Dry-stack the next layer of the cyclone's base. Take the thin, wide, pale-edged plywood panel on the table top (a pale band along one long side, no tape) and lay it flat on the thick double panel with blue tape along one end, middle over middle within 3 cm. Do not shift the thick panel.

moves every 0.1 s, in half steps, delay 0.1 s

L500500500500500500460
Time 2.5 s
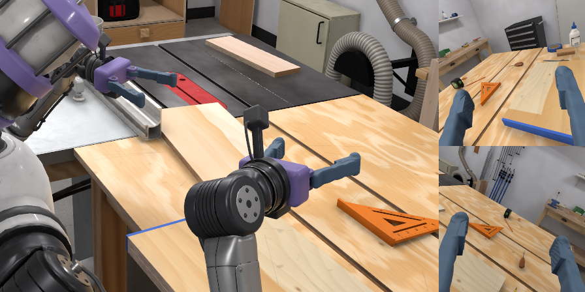C525 R538603457559507580580487442100e515667372 L476625564588507452452505413100e377683596

L507506505499498502460
L518514515500496504460
L535526531502492507460
L554540544502486511460
L563548554501482513460
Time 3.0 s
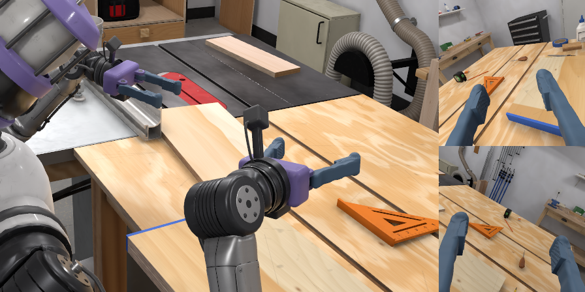C525 R537603457559507580580487442100e515667372 L482629569589511456456504410060e377682597

L568552558502482516460
L571554562502482518460
L571556562502480518480
L569556559502480516500
L569554561502480516500e551502496
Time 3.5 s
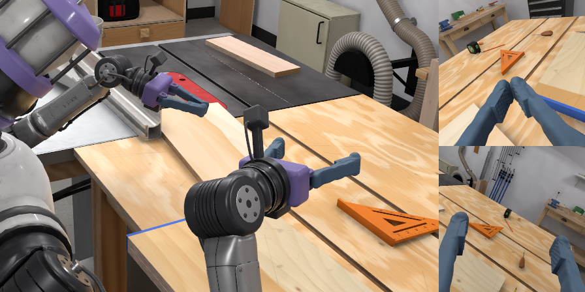C525 R538603457559507580580487442100e515667372 L501644585593526472471500404000e385679599

L571554562501480515500
L571554562501482515500
L569554561502482516500
L569554561502480516500
L569554561502480518500
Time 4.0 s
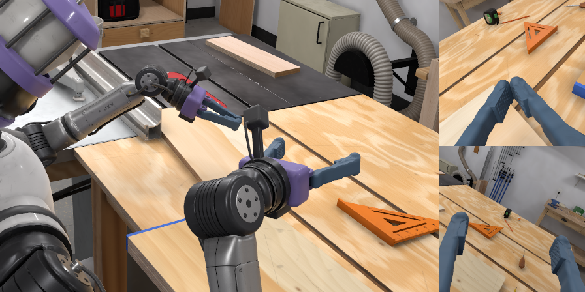C525 R538603457559507580580487442100e515667372 L520659603591540488488498401000e400678598

L569554561502480518500
L569552559502480516500
L568550558503480514500
L566548558504484512500
L563542554503488510500
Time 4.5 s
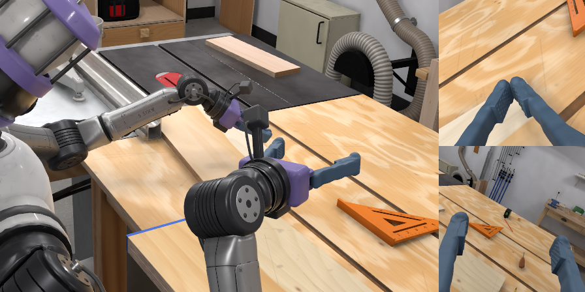C525 R538603457559507580580487442100e515667372 L539674619584554504506499400000e419673595

L560536551502490507500
L557532548500492504500
L544524536500494504500
L529516524501494503500
L516508515
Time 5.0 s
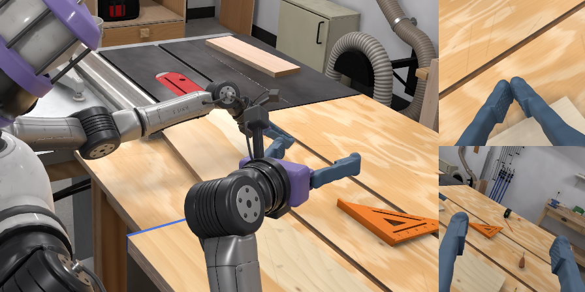C525 R538603457559507580580487442100e515667372 L553683632581559509512499401000e438661588

hold
L502500501
hold
hold
Le506504496
hold
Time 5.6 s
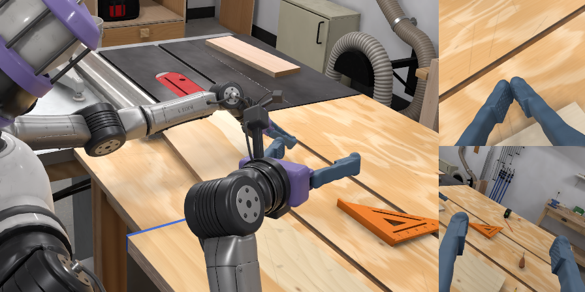C525 R538603457559507580580487442100e515667372 L555684633580558511513500401000e442658586

Le511508489
Le512510485
Le511508487
hold
hold
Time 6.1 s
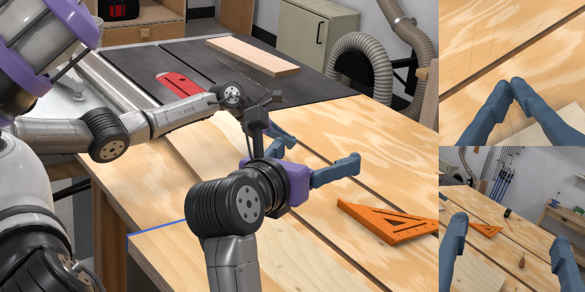C525 R538603457559507580580487442100e515667372 L554684633580558511513500401000e444660583

hold
L502506501
L502512501501502498500
L501522498501502496500
L501532498501502496500
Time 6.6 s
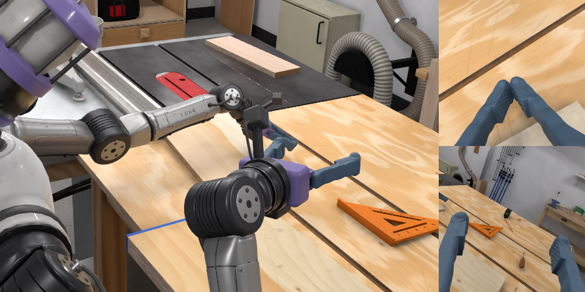C525 R538603457559507580580487442100e515667372 L555685633581558510513500401000e444660582

L500534496501504496500
L497526490500506496500
L490516481501510498500
L482506469501516503500
L474502456500520504500e476542501
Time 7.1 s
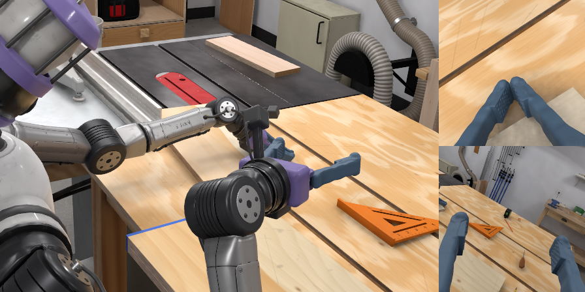C525 R538603457559507580580487442100e515667372 L553692630583556505506501400000e442666582

L470502445498522506500
L464506439498522506500
L459506433500522506500
L453508428501520509500
L448510429500518511500
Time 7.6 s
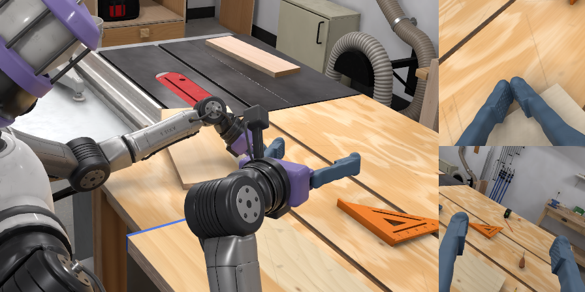C525 R538603457559507580580487442100e515667372 L544691614580559490486501401000e433678582

L442510428500518511500e456544498
L437510431500516511500e455542495
L431508435500514511500
L429508438501512509500
L429508438501512509500
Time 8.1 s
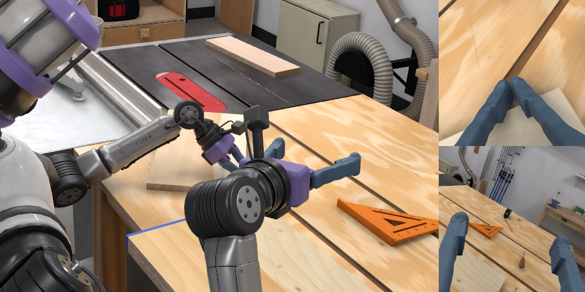C525 R538603457559507580580487442100e515667372 L527692595572566480473500404000e420689582

L428508436501512509500e451528498
L430506437501510509500e453526495
L429504438501508509500e452522496
L425504443502508507500e447518499
L422504446500508506500e445516498
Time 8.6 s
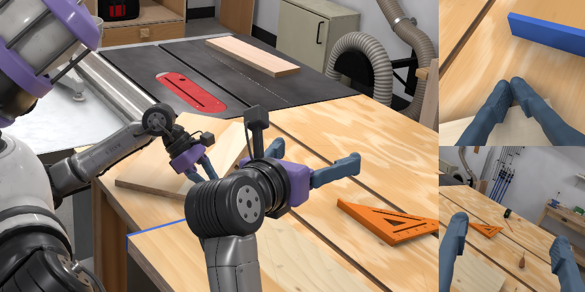C525 R538603457559507580580487442100e515667372 L508693578566571476465500406000e406696582

L419502454499506508500e444512500
L417502459501506509500e444508502
L418502468502508507500e441504503
L419502475502508507500e438502504
L425502484502506507500
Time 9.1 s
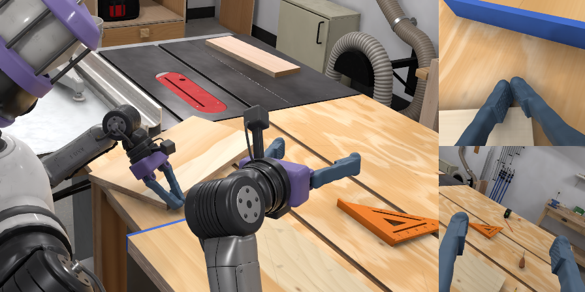C525 R538603457559507580580487442100e515667372 L485693566560576473459499409000e390699582

L433500491500504506500
L440498494500504506500
L448492495500504504500
L465476495500502504500
L483460494501502503540
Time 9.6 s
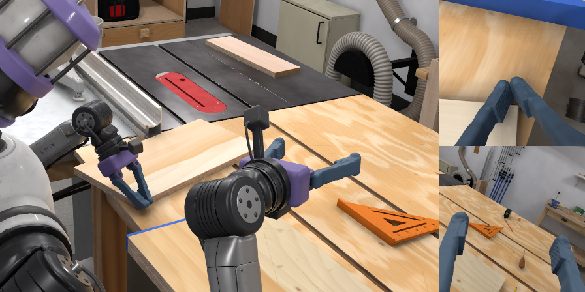C525 R538603457559507580580487442100e515667372 L468691563555579471456498410000e375697583

L498446495501502503540
L504444495499500502540e530462539
L506456496498500499540e519464535
L503472499500500500536
L500486500500500500500
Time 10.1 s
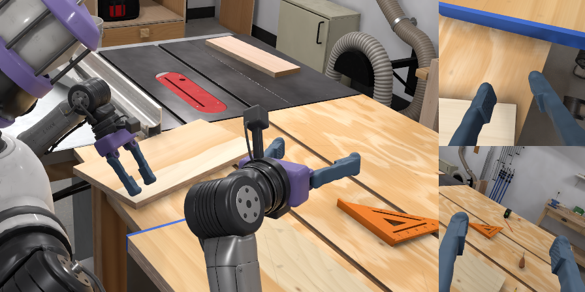C525 R537603457559507580580487442100e515667372 L468679562554579471455498410047e381690591

hold
hold
hold
L501498498494500498500
L499496497488498493500
L496492494481498488500
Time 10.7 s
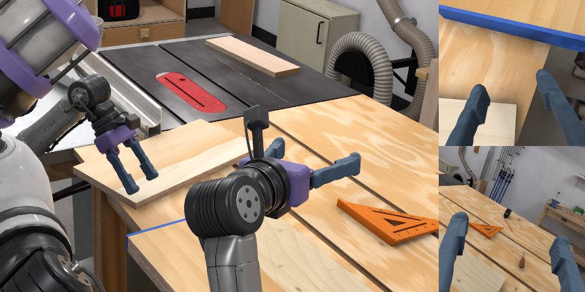C525 R538603457559507580580487442100e515667372 L468677562554578470455497411060e382689592

L495488492474498484500
L493486491470498482500
L493486491470498482500
L493486491470496482500
L493486491469496481500
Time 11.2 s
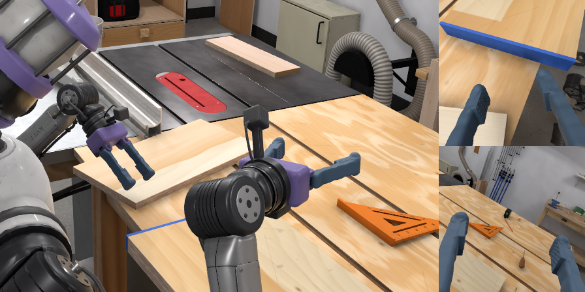C525 R538603457559507580580487442100e515667372 L466674560566560454456482412060e374698583

L493486491469498481500e487540439
L492486493470498482500e491538439
L492486493468498483500
L492486493468498483500
L492486493470496482500
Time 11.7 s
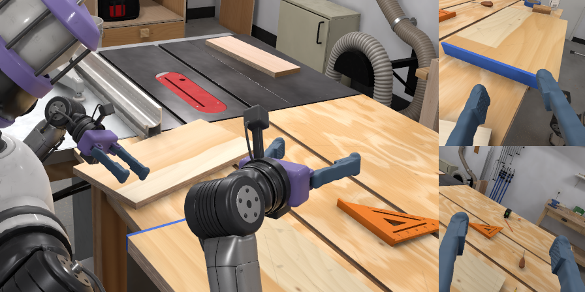C525 R538603457559507580580487442100e515667372 L464670557575532442453464419060e369708567

L493486491470496482500
L493484491469498481500
L491484495469498481500
L491484495469498481500
L491486495469496481500
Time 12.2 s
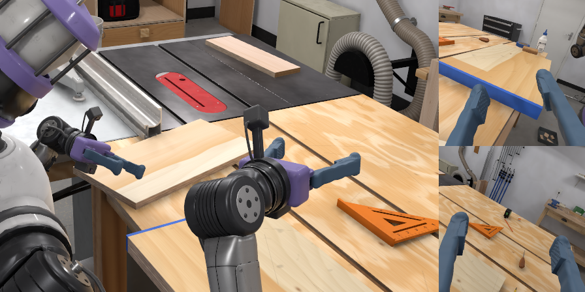C525 R538603457559507580580487442100e515667372 L462666556580500440448451430060e368715549

L489488500471494487500
L484492507471492491500e500506438
L476502518471488497500
L471510532473484504500
L468514539473482509500
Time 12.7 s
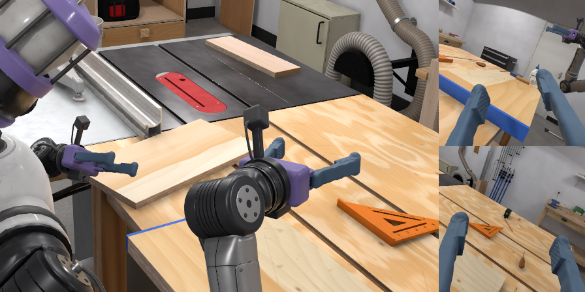C525 R538603457559507580580487442100e515667372 L457663557583475450447438442060e367717531

L467516541473482513500
L465514540473480513500
L464516542473480513500
L466518543473480513500
L466516543472480511500
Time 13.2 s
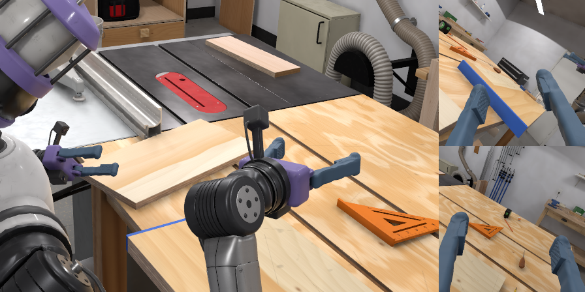C525 R538603457559507580580487442100e515667372 L447668570594476476467418454060e356713519

L465516540472480511500
L465518540473480513500
L464518542473480513500e477486481
L464518542473480513500
L464518542473480513500
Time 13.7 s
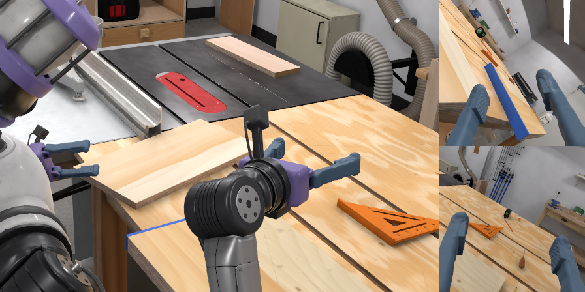C525 R537603457559507580580487442100e515667372 L437672580598483497483406471060e350710514

L464516542474480511500
L465518540474480511500
L469518537476482512500
L476512529481486510500
L484508520487490506500
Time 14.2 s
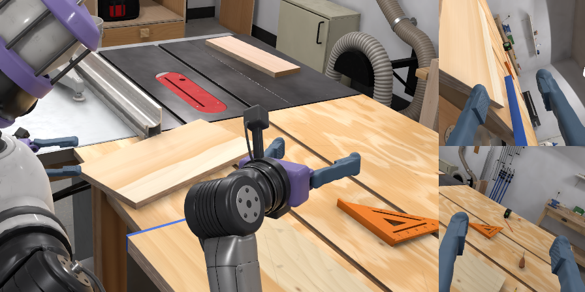C525 R538603457559507580580487442100e515667372 L428677591598497518498400494060e341704512

L493504508
hold
L500500500
hold
L500502500
L500514500
L500530500
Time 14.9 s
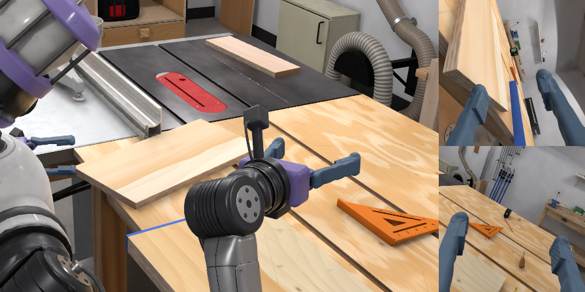C525 R538603457559507580580487442100e515667372 L425679594597500523500400500060e339703512

L500548500
L503560503500500500490
L509550510
L517532517
L524516526
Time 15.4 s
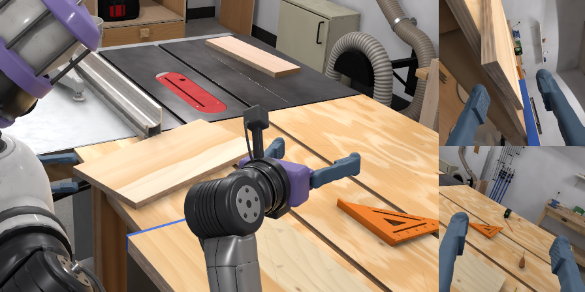C525 R538603457559507580580487442100e515667372 L426691595597500523500400499057e344705509

L527506530
L523500524
L515500517e509508521
Le508504507
L501500503
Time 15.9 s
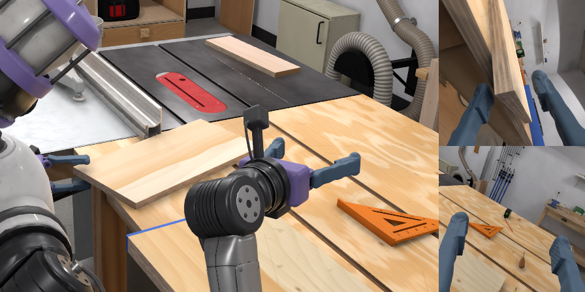C525 R538603457559507580580487442100e515667372 L432693601597500523500400499050e346708517

hold
L500500500500500500460
L500500500500500500460
L500500500500500500460
L500500500500500500472
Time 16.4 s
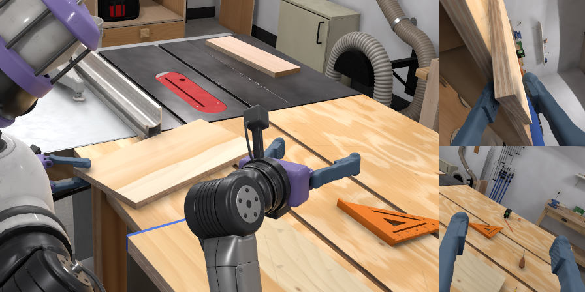C525 R538603457559507580580487442100e515667372 L433693601597500523500400500018e347709517

hold
hold
L495496496
L489496489
L480498479
L470498467
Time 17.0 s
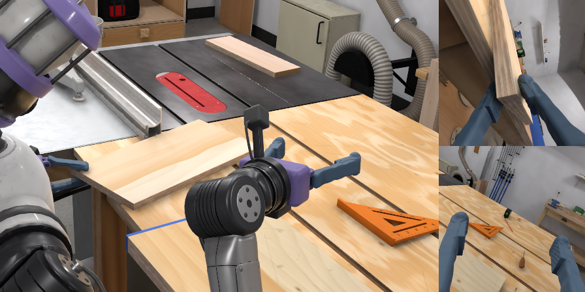C525 R538603458559507580580487442100e515667372 L431693600597500523500400500017e346708516

L470496467
L477496476
L486498486500500500517
hold
hold
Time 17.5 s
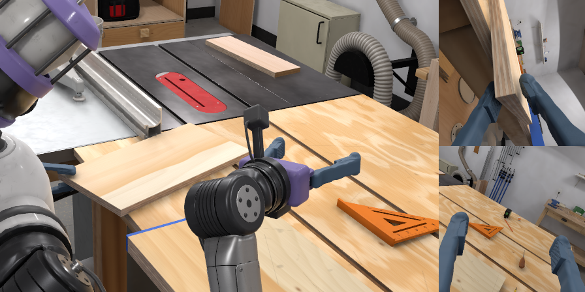C525 R538603457559507580580487442100e515667372 L425693594597500523500400500030e344705507

hold
L503502503
L509500510
L519500518
L528500528
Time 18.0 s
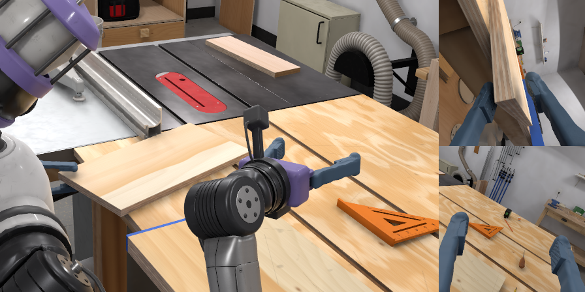C525 R538603457559507580580487442100e515667372 L427693595597500523500400500034e344705508

L529500530
L521500523
L512500513
hold
hold
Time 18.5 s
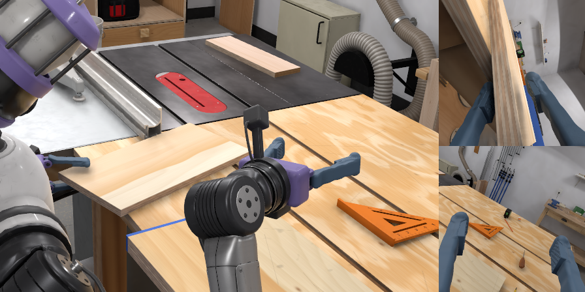C525 R538603457559507580580487442100e515667372 L432693601597500523500400500034e346708517

hold
L500500500500500500466
hold
hold
hold
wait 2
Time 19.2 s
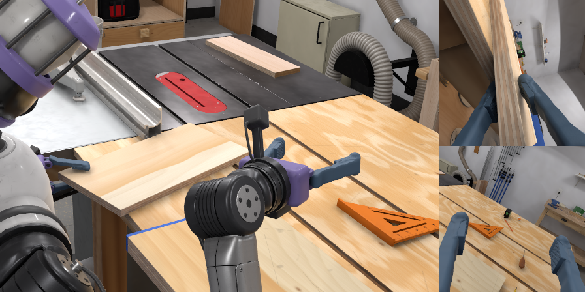C525 R538603458559507580580487442100e515667372 L432693601597500523500400500017e346708517

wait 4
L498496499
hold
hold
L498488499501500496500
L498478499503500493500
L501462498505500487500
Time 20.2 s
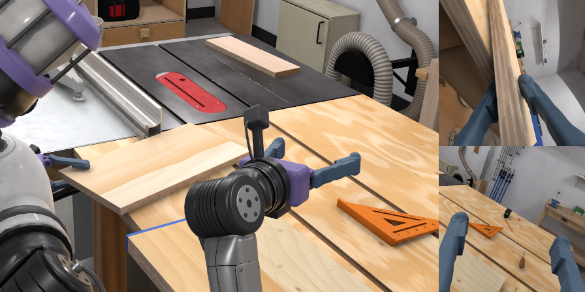C525 R538603458559507580580487442100e515667372 L432692601597499523499400500017e346708517

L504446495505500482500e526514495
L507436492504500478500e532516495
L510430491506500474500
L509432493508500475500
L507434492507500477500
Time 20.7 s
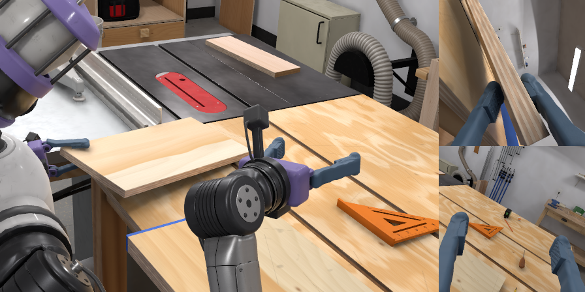C525 R538603458559507580580487442100e515667372 L434676600596481522482402496025e351711516

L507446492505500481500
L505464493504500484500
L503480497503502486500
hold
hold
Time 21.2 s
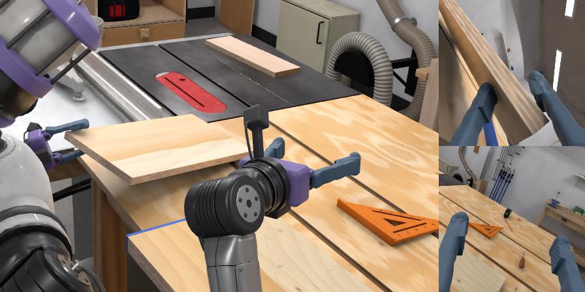C525 R538603458559507580580487442100e515667372 L435667598593470522471405493041e356713517

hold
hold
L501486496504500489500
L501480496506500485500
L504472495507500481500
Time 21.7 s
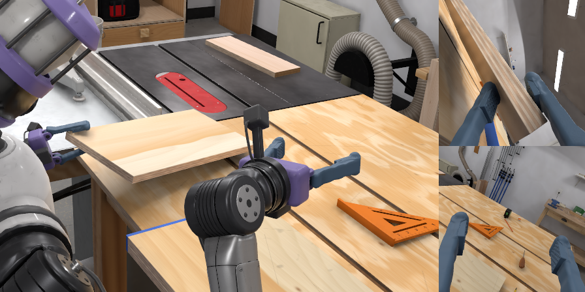C525 R538603458559507580580487442100e515667372 L435667598593472522473404494033e354712518

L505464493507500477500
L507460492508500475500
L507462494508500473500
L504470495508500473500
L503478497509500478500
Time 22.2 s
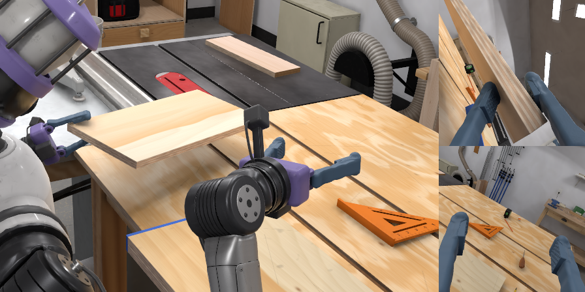C525 R538603458559507580580487442100e515667372 L436659597590461521462408491033e359714518

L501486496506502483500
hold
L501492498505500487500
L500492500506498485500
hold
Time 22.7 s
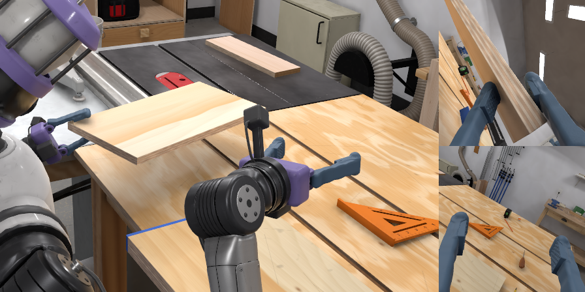C525 R538603458559507580580487442100e515667372 L437658597588458521459409490033e362715517

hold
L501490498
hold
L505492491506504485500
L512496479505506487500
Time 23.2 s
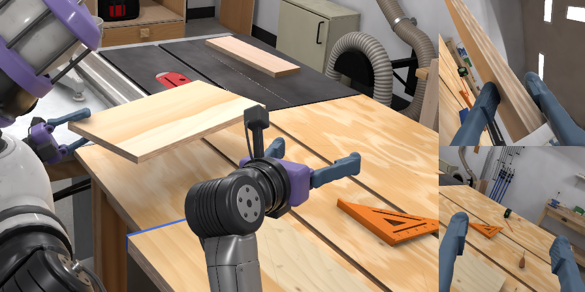C525 R538603458559507580580487442100e515667372 L437658597588457521458410490033e362715517

L523500462504512489500
L535504443505518491500
L543506427506524490500e503498480
L548506420506526490500e488494487
L548508420504526489500e490496492
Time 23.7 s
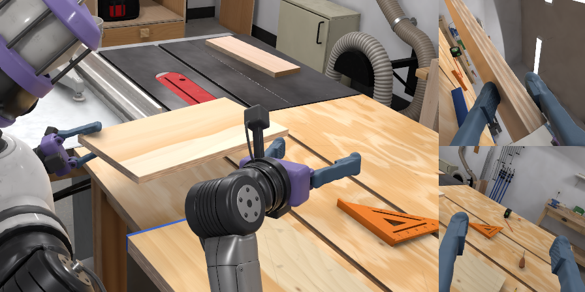C525 R538603458559507580580487442100e515667372 L446661582591458506458409496033e361714514

L548510420504524491500e505500487
L548508420504524491500e520508482
L548508420504524491500e528510483
L548508420504526489500e532512483
L548506420502526488500e534512483
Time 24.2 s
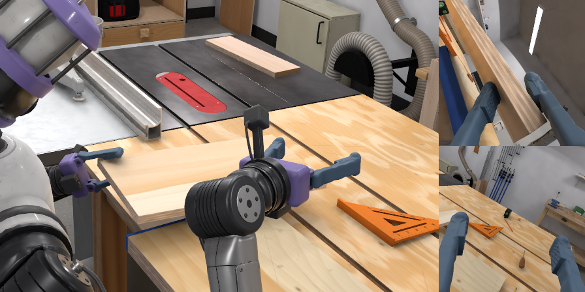C525 R538603458559507580580487442100e515667372 L460666560591462484462408504033e357713514

L547506422500524489500e534512485
L544508425500522489500e534512485
L536510439501520492500e529510486
L524510460501514492500e522508487
L514514480502506494500e511506487
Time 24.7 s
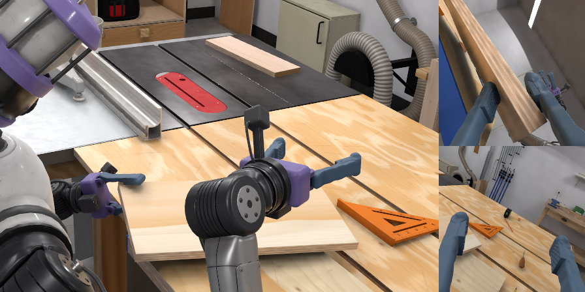C525 R538603457559507580580487442100e515667372 L471670542587466465467406510032e361714516

L505518493503500499500e501502487
L501524498502500505500e491498496
L500532500506500511500e487496506
L502534501508500514500e487498510
L500530500508500514500e489498513
